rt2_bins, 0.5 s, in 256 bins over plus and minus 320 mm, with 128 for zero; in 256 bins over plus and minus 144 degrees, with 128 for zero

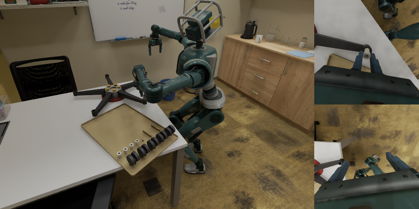R 368 -401 232, 1 0 -100, -70 -72 -1, 110. L 387 144 96, -6 -14 -99, -91 41 0, 22. Base. Camera 168 1187 733, 10 -82 -56, -99 -11 -1

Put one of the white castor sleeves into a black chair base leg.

0 128 128 128 128 128 128 0 128 128 126 132 126 128 219 128 128 128
